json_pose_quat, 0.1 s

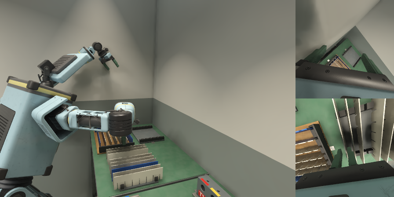R 364 -366 99, 0 0 -100, -54 -84 0, 18. L 666 66 540, 61 -18 -77, 2 -97 25, 110. Base. Camera -339 -1067 580, 79 59 -20, 60 -80 3
{"right": {"position": [0.364, -0.366, 0.099], "rotation": [0.002, -0.960, 0.280, -0.001], "gripper": 0.018}, "left": {"position": [0.666, 0.066, 0.540], "rotation": [0.116, 0.940, 0.052, 0.318], "gripper": 0.110}, "base": [0.000, 0.000, 0.000]}

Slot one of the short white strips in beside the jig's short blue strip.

{"right": {"position": [0.363, -0.367, 0.091], "rotation": [0.002, -0.960, 0.281, -0.001]}, "left": {"position": [0.665, 0.066, 0.540]}}
